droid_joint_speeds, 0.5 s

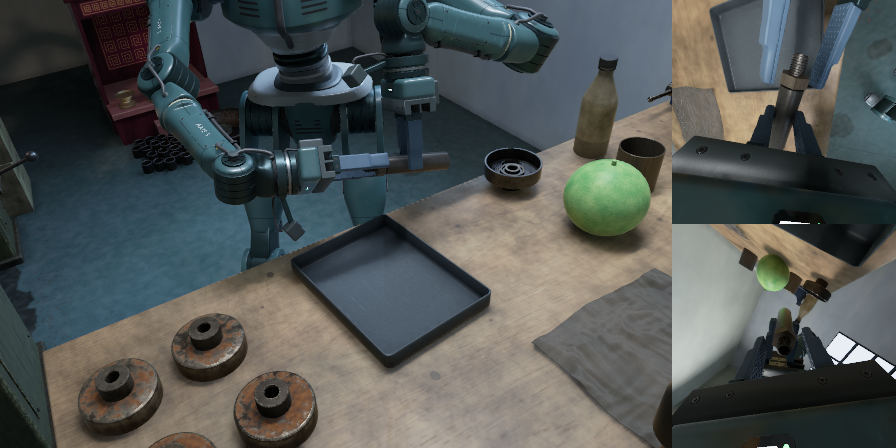R joints 67 -7 -70 34 -35 69 -138, 515 193 992, -30 95 -11, -67 -29 -68, 50. L joints 59 47 -48 112 -123 103 -22, 496 246 990, 35 6 -93, -88 -33 -35, 27. Torso joints 396. Camera 1254 243 1445, -79 -13 -60, -10 99 -8

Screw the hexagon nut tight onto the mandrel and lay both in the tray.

[0.00, 0.27, 0.04, 0.17, 0.01, 0.11, 0.04, 0.52, 0.00, 0.00, 0.00, 0.00, 0.00, 0.00, 0.00, 1.00, 0.000]
